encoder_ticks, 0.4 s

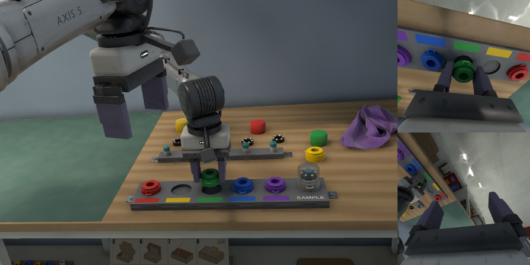R joints 79 11 -83 101 80 -97 89, 446 50 292, 0 0 -100, 0 -100 0, 94. L joints 28 48 -51 105 51 -87 -30, 433 287 59, 0 0 -100, -96 -27 0, 43. Torso joints 461. Base. Camera 772 -411 500, -41 82 -41, 91 40 -11
2945,2169,1108,3192,2960,942,3056,94,2366,2590,1467,3240,2627,1057,1705,43,461,0,0,2048

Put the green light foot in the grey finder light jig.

2945,2169,1109,3193,2960,942,3057,94,2362,2588,1465,3231,2623,1066,1700,39,461,0,0,2048
